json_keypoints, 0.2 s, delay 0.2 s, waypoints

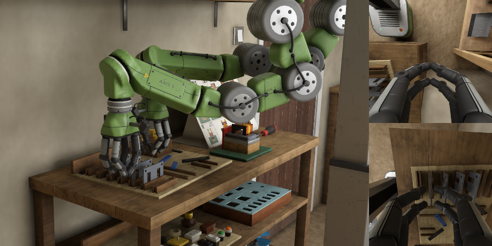R 415 287 124, -1 -1 -100, 100 7 -1, 13, tips 18 -15 147, 18 15 146, -18 15 147, -18 -15 147. L 332 505 132, -1 -1 -100, 0 100 -1, 0, tips 18 7 146, 18 -6 146, -18 -6 146, -18 7 145. Base. Camera -519 1405 536, 58 -79 -22, -80 -59 2
{"right": {"points": [415.2, 288.3, 244.0, 398.0, 286.1, 124.1, 431.2, 288.4, 123.9], "thumb": [18.5, -14.6, 146.8], "index": [18.4, 14.7, 146.4], "middle": [-18.4, 14.9, 146.6], "ring": [-18.4, -14.5, 146.9]}, "left": {"points": [332.7, 506.4, 251.6, 331.7, 515.0, 131.5, 331.7, 495.0, 131.8], "thumb": [18.5, 6.7, 146.1], "index": [18.4, -6.3, 146.3], "middle": [-18.4, -6.4, 145.5], "ring": [-18.4, 6.7, 145.4]}, "base": [0.0, 0.0, 0.000]}

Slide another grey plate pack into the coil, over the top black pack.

{"right": {"points": [414.5, 277.3, 246.5, 397.2, 276.2, 126.6, 430.4, 278.4, 126.4], "thumb": [18.5, -14.6, 147.1], "index": [18.4, 15.0, 146.5], "middle": [-18.4, 14.6, 146.8], "ring": [-18.4, -14.8, 147.0]}, "left": {"points": [330.9, 494.6, 257.6, 331.5, 505.1, 137.6, 331.4, 485.1, 137.6], "thumb": [18.5, 4.0, 145.1], "index": [18.4, -3.1, 144.3], "middle": [-18.4, -3.2, 144.1], "ring": [-18.4, 3.4, 144.0]}, "base": [-0.2, -0.6, 0.000]}
